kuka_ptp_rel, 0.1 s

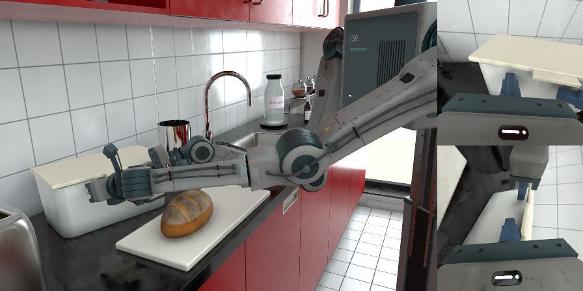R joints 18 -7 95 -8 -41 91, 753 -199 131, 95 -2 -33, 33 -1 95, 0. L joints 53 -19 30 61 -40 101, 854 -158 136, 55 -79 -27, -82 -57 0, 0. Torso joints 874. Camera 754 797 480, -24 -94 -26, -97 26 -4

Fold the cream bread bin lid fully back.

R: GRIP(0.4)
L: GRIP(0.1)
